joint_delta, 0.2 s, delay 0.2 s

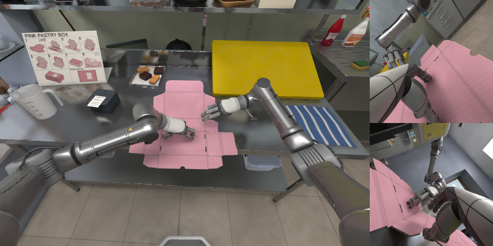R joints 40 29 -18 68 116 -88 -108, 650 -109 923, 15 72 -68, -52 64 57, 49, tips 13 19 134, 26 83 135, 6 84 135, -10 44 71. L joints 39 37 -56 112 52 -55 -21, 577 31 864, 26 -2 -96, -7 100 -4, 104, tips 9 11 133, 26 -113 135, 7 -113 135, -11 -43 71. Torso joints 780. Base. Head 0 49. Camera 131 1 1476, 66 0 -75, 0 -100 0

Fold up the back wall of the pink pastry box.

R448560479676481603670501t500500500m500500500r499500501 L522505499501536469506495t501494502i503506502m500500500r500499500 B500500500 E501500
